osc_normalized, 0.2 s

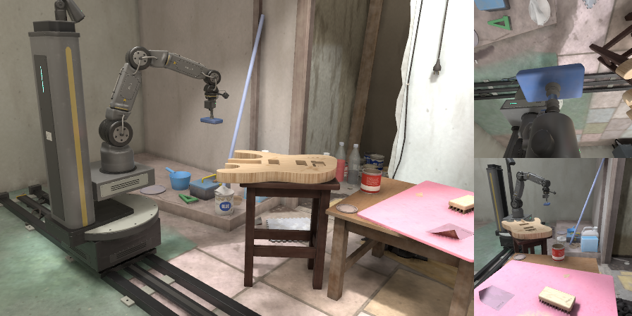R 485 -169 633, 0 0 -100, 15 -99 0, 0. Base. Camera -834 -1477 962, 73 63 -27, 66 -75 2

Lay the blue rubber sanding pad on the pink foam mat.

[0.000, 0.000, 0.000, 0.000, 0.000, 0.000, 1.00, 0.000, -0.355, 0.000]
